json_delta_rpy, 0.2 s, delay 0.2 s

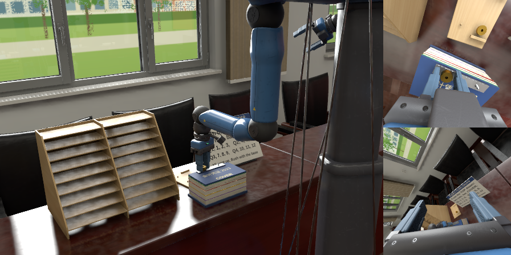R 589 -87 1355, 49 70 -51, 25 -68 -69, 94. L 343 398 883, 0 1 -100, 70 -71 0, 33. Base. Camera -1108 517 1509, 95 -5 -30, -6 -100 -3

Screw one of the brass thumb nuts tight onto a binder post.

{"left": {"position": {"x": 0.1, "y": 0.0, "z": 0.4}, "grip": 0.20}}
